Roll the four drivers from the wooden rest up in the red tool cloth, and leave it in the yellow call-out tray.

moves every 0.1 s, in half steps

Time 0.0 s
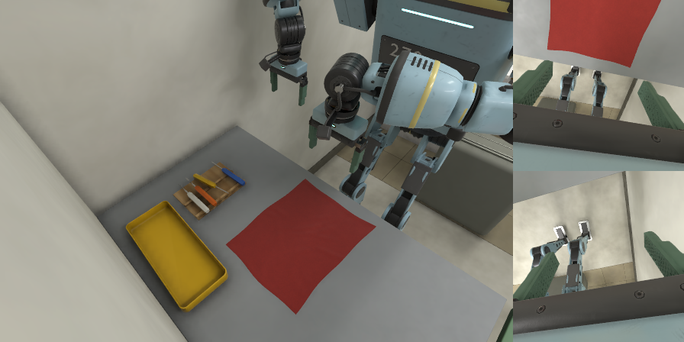C548 R518645462500600500431500572110e515527506 L538633377500600500430500572110e609579347

hold
B501502500
B504506500
B508511501
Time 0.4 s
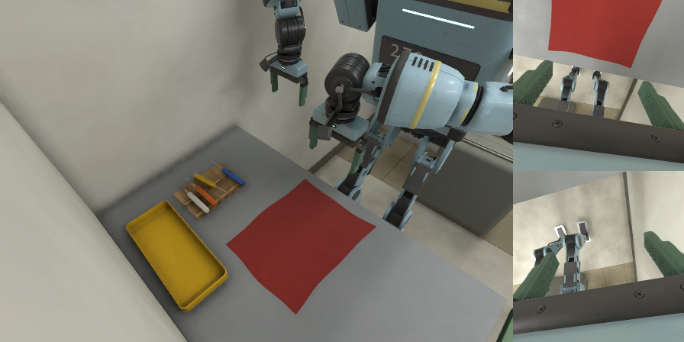C548 R518645461500600500431500572110e515527505 L539633376500600500430500572110e609579345

B512517502
B516522502
B519527502
B522530502
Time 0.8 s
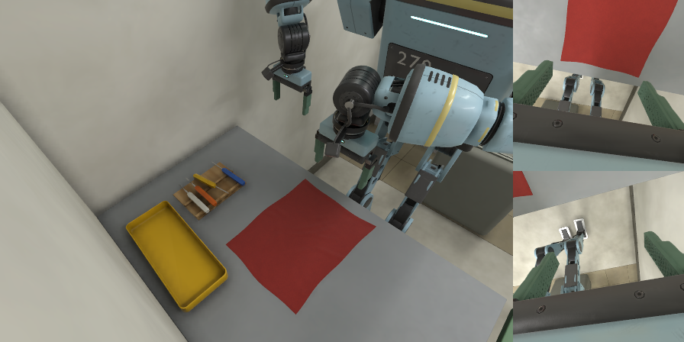C548 R520645447500600500430500572110e516527493 L541633363500600500430500571110e611579335

B524533502
B525535503
B525537503
B526537503
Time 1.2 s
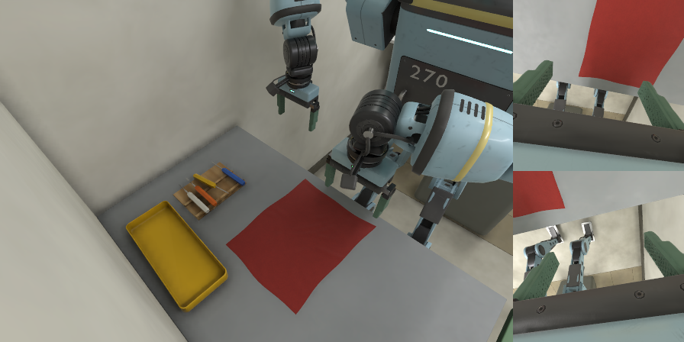C548 R523645428500600500430500571110e519527474 L544633343500600500429500571110e615579316

B525536502
B524534502
B522531502
B520528503
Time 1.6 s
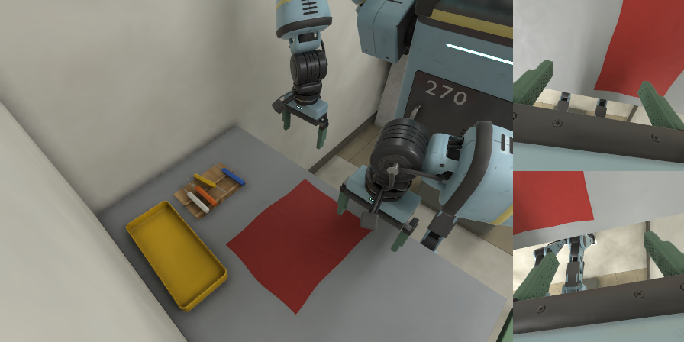C548 R526645410500600501429500571110e521527456 L548633325500600500429500570110e618579298

B517524502
B513519501
B510514501
B506508501
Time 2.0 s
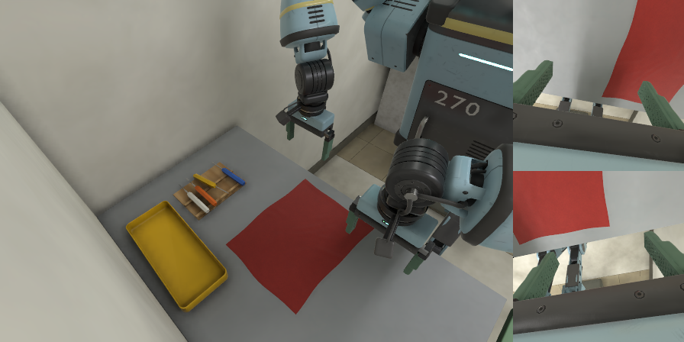C548 R527645400500600501429500570110e523527445 L550633316500600500429500570110e621579288

hold
hold
hold
hold
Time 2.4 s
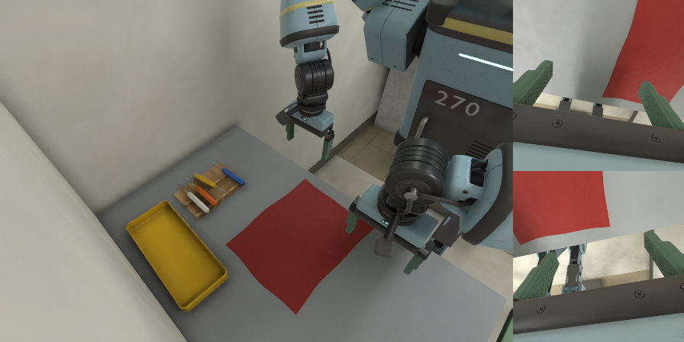C548 R527645400500600500429500570110e523527444 L550633316500600500429500570110e621579287

hold
hold
hold
hold
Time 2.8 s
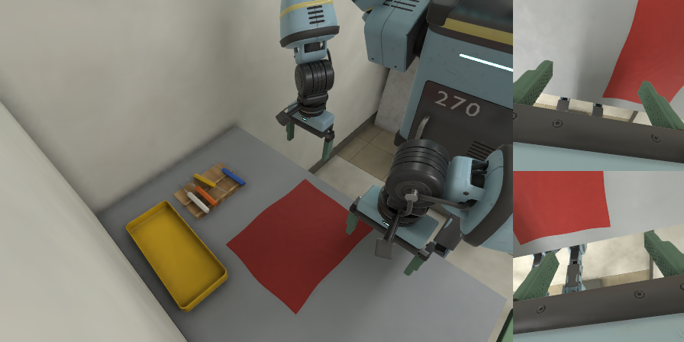C548 R527645400500600500429500570110e523527444 L550633316500600500429500570110e621579287

hold
R501500498500502500500
R500500497498506499500
R501500496497512498500
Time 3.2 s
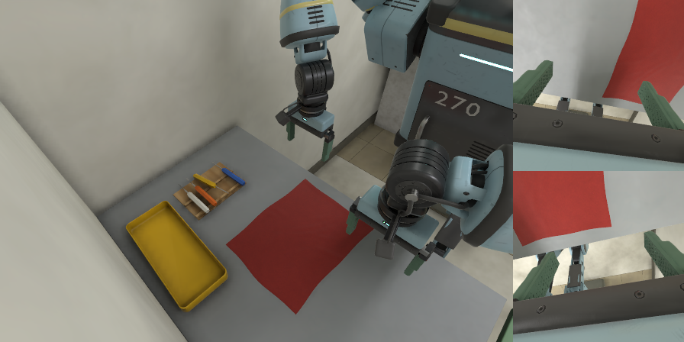C548 R527645400501600500431501572110e523527444 L550633316500600500429500570110e621579287

R500498493493518495500
R502496490493524493500
R502496487491530491500
R501496484491534491500
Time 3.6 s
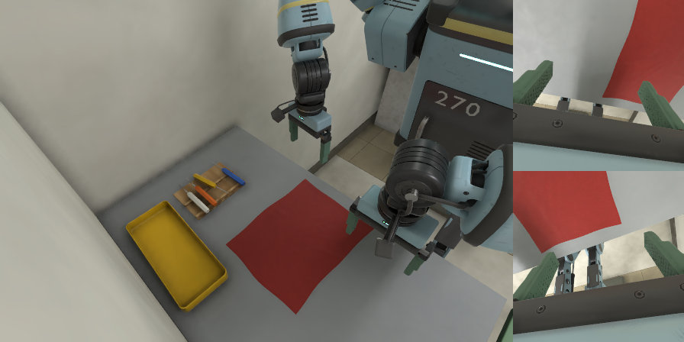C548 R528644397505600494447508584110e522529447 L550633316500600500429500570110e621579287

R499496480490540490500
R499492477488546486500
R497490476485552482500
R495490472485556480500
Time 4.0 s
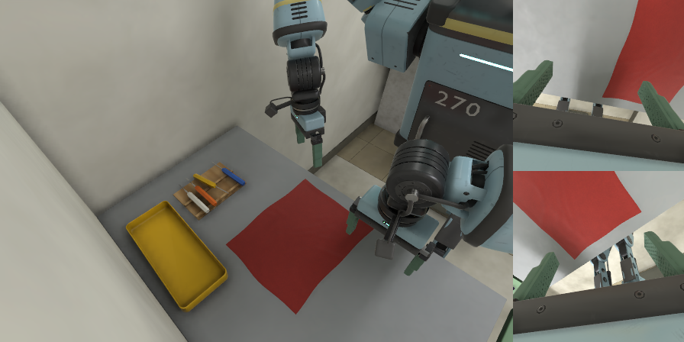C548 R527643392512598482481520596110e521531452 L550633316500600500429500570110e621579287

R492488470485560480500
R490484466484566477500
R486480464483570471500
R481478465481574467500
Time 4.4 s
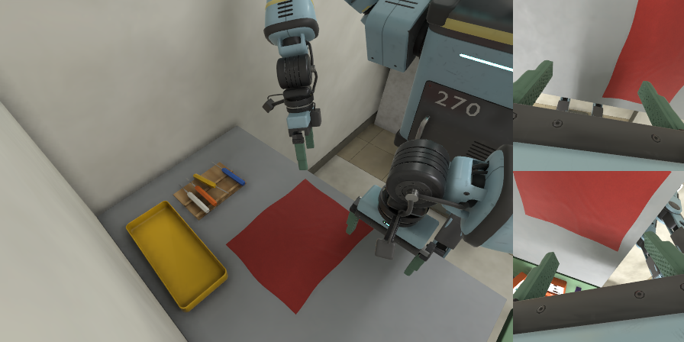C548 R525639385516592464534530589110e520534459 L550633316500600500429500570110e621579287

R474476465481576465500
R467472463480578459500
R462470464480580455500
R457468467478584451500
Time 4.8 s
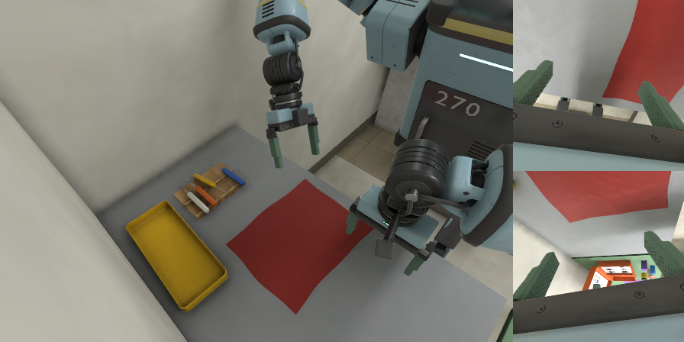C548 R518633377515580442585519549110e519540467 L550633316500600500429500570110e621579287

R450466470476586447500
R442464474475586441500
R436466480474586436500
R430468485472586432500
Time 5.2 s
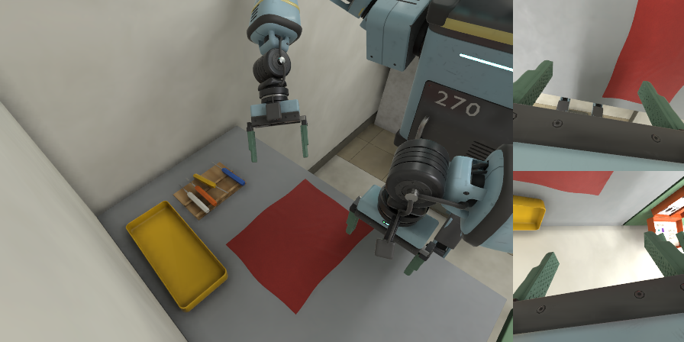C548 R505625371504563423597479487110e518547475 L550633316500600500429500570110e621579287

R424470493470586428500
R421474501468584424500
R418480509464582422500
R417488518461582417500
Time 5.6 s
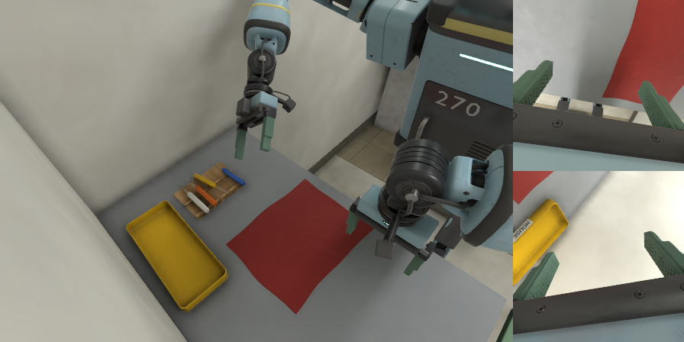C548 R488620371484547413546426451110e518557483 L550633316500600500429500570110e621579287

R417494525459582413500
R419502532459578413500e507556532
R422512538456576413500e507554525
R427522542452576411500e507558522
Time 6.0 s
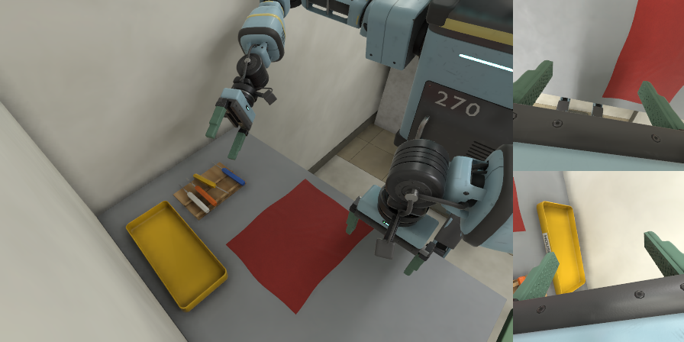C548 R471621378462539416464410475110e519570490 L550633316500600500429500570110e621579287

R435534545449574409500e508560520
R442542548448572410500e509560518
R452552547448570410500e510562514
R461560546448570410500e509562511
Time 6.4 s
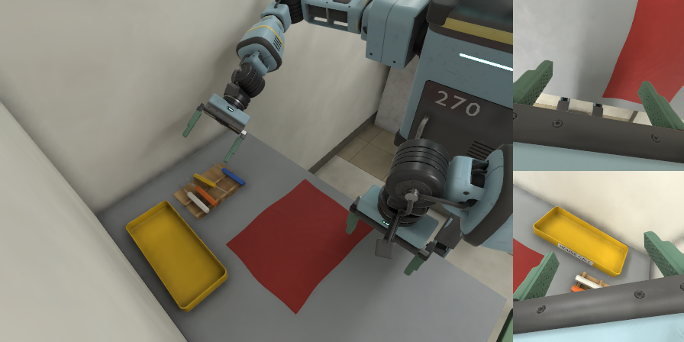C548 R459631388447542426417457535110e521583494 L550633316500600500429500570110e621579287

R469566544450570411500e509562504
R479572541450570414500e513562506
R483576539453570416500e512562501
R487588542456574416500e511564495
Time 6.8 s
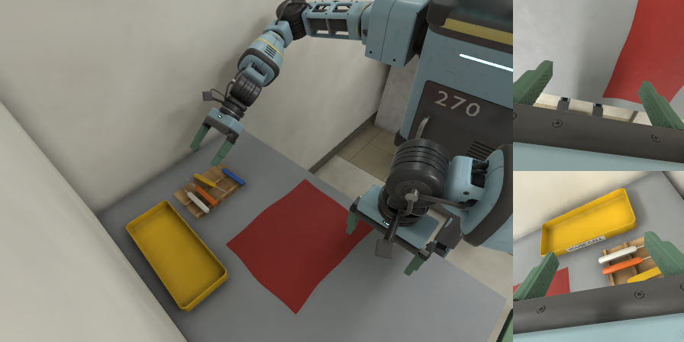C548 R453647397443555439443527578110e523596494 L550633316500600500429500570110e621579287

R490586542467574421500e506560487
R495580543484568433500e503554482
R496562537497556449500e498544479
R502550533505544457500
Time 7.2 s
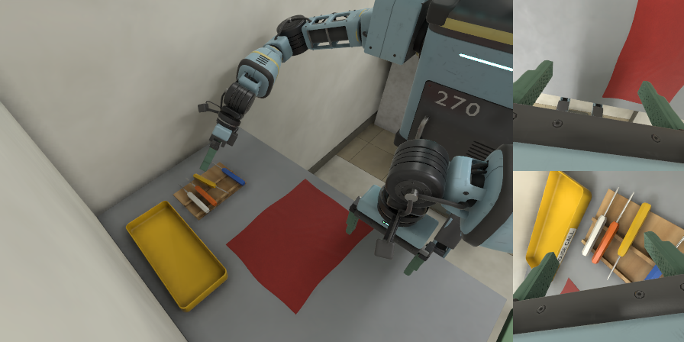C548 R452663405449575459502549587110e524608491 L550633316500600500429500570110e621579287

R505540528509536462500
R511532522510532465500
R519530518510530468500
R520524514511526471500
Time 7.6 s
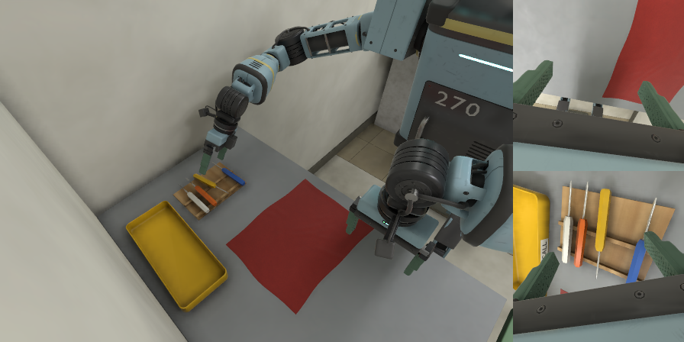C548 R455669410462589475534538586110e522614485 L550633316500600500429500570110e621579287

R523520509511522471500
R525514506511520471500
R525510503511518474500e487508474
R524506500510516478500e488504475
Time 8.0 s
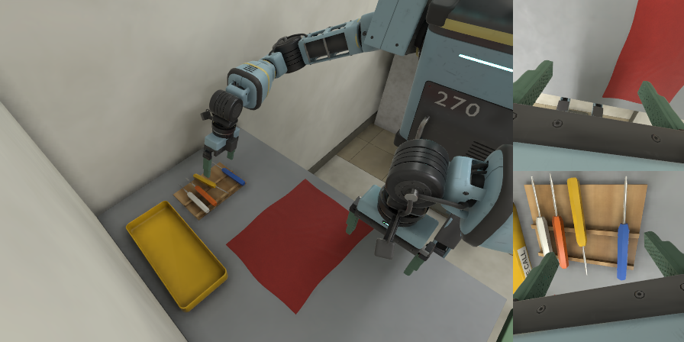C548 R460672411478597487552523582110e520617479 L550633316500600500429500570110e621579287

R524502500509516480500
R526498498509514480500
R523500499508510481500
R518498498508508486500
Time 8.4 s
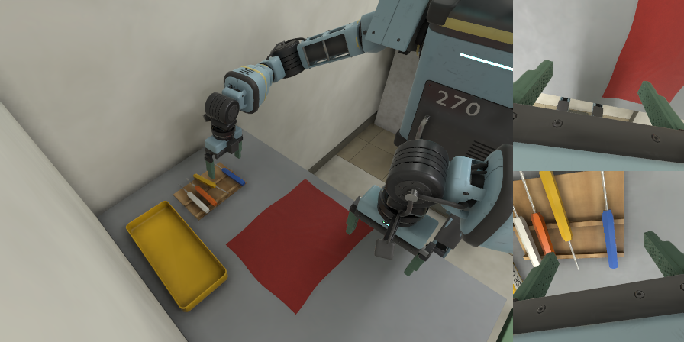C548 R465672411491599495562509578110e518618474 L550633316500600500429500570110e621579287

R517496497506506487500
R515496496505506489500
R511496498504504491500
R508496499505504493500
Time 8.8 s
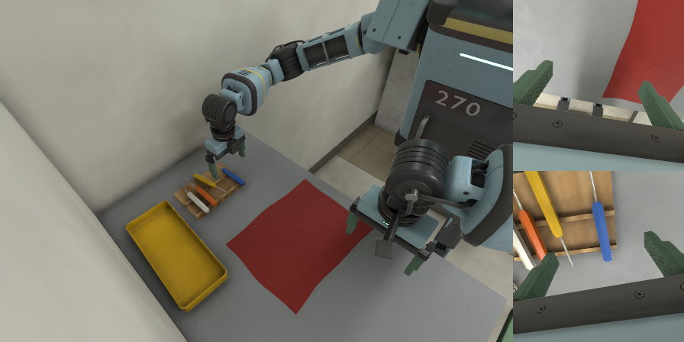C548 R468671411499600499565501576110e517619471 L550633316500600500429500570110e621579287

R506498499
R503498500501500498500
hold
hold
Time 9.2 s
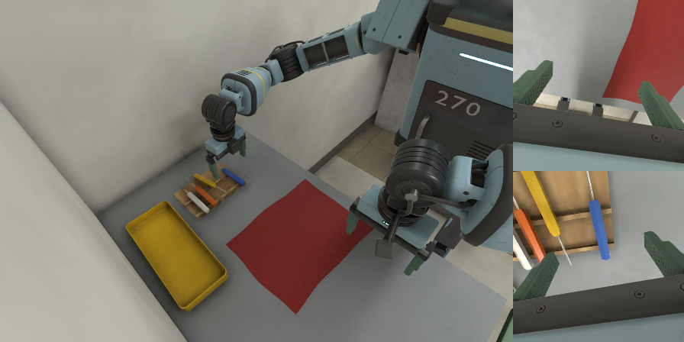C548 R468671411500600500566500575110e517619470 L550633316500600500429500570110e621579287

R500506500500500500460
R500512500500500500460
R502518501500502500460
R500520503500502500460
